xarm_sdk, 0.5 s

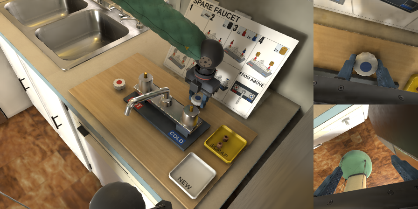R 468 -276 981, 0 0 -100, 0 -100 0, 110. L 896 -3 946, 0 0 -100, 22 -98 0, 44. Base. Camera 451 -398 1575, 37 54 -75, 85 -53 3
right.set_servo_cartesian([467.8, -276.3, 980.9, -180.0, 0.1, 0.0])
right.set_gripper_position(850)
left.set_servo_cartesian([896.0, -2.9, 946.3, -179.8, -0.2, 12.7])
left.set_gripper_position(339)
base.move(0.0, 0.0, 0.0)

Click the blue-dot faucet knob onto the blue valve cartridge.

left.set_servo_cartesian([866.6, -24.7, 1031.9, -179.9, -0.2, 12.7])
left.set_gripper_position(265)
